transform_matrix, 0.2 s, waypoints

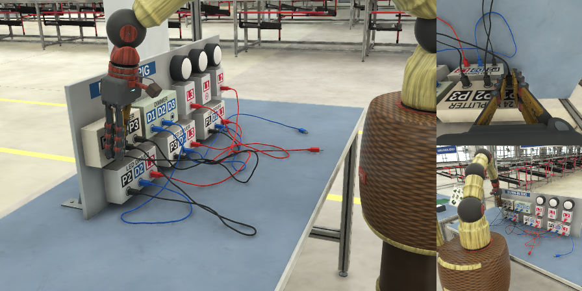R 810 118 173, 18 -7 -98, 38 92 0, 14. Camera 571 1162 558, 1 -94 -35, -100 1 -4
matrix: -0.906 0.382 0.184 0.810 0.375 0.924 -0.073 0.118 -0.198 0.003 -0.980 0.173; gripper: 0.014

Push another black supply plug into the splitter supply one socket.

matrix: -0.904 0.383 0.191 0.811 0.375 0.924 -0.078 0.116 -0.206 0.001 -0.979 0.172; gripper: 0.030
